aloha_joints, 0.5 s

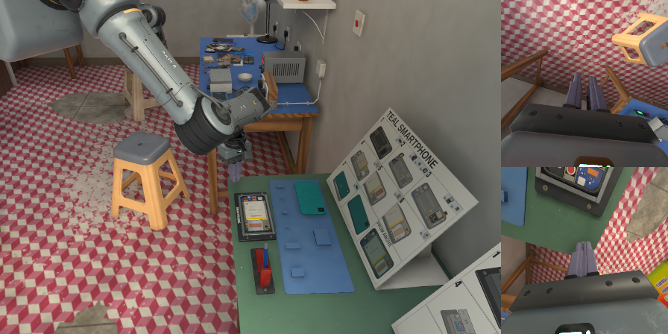R joints 3 45 -21 92 -75 -46 25, 343 -362 28, 0 0 -100, -95 32 0, 2. L joints 74 18 -102 85 -72 -13 118, 455 70 136, -1 0 -100, 62 79 -1, 15. Torso joints 589. Base. Camera -405 -906 721, 68 44 -58, 56 -83 3
[1.292, 0.311, -1.778, 1.482, -1.256, -0.232, 2.067, 0.16, 0.046, 0.783, -0.372, 1.614, -1.304, -0.800, 0.435, 0.02, 0.589, 0.000, 0.000, 0.000]

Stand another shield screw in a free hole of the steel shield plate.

[1.293, 0.312, -1.777, 1.484, -1.257, -0.231, 2.069, 0.16, -0.029, 0.620, -0.129, 1.589, -1.419, -0.954, 0.323, 0.06, 0.588, 0.000, 0.000, 0.000]
